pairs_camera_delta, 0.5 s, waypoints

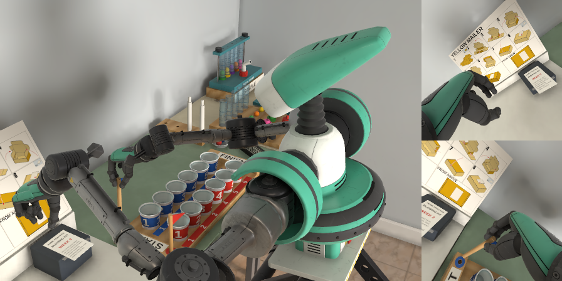R -259 118 1386, -20 81 55, -84 -43 34, 4, tips 16 36 125, 24 54 126, 6 55 126, -10 41 61, -22 40 55. L -369 175 1083, -7 86 51, 87 30 -39, 28, tips 15 -25 124, 24 -68 125, 6 -69 125, -10 -40 66, -21 -39 59. Base. Camera 998, 2 -87 -49

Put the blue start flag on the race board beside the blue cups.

R: position x=+0 y=+10 z=+8 grip=-4 thumb thumb_x=+0 thumb_y=+6 thumb_z=-2 index index_x=-1 index_y=-3 index_z=-1 middle middle_x=+0 middle_y=-4 middle_z=-1 ring ring_x=+0 ring_y=+0 ring_z=+0 little little_x=+0 little_y=+0 little_z=+0 | L: grip=-1 thumb thumb_x=+0 thumb_y=+0 thumb_z=+0 index index_x=+0 index_y=+0 index_z=+0 middle middle_x=+0 middle_y=+0 middle_z=+0 ring ring_x=+0 ring_y=+0 ring_z=-1 little little_x=+0 little_y=-1 little_z=-1 | base forward=+0 left=+0 turn_left=+0.0
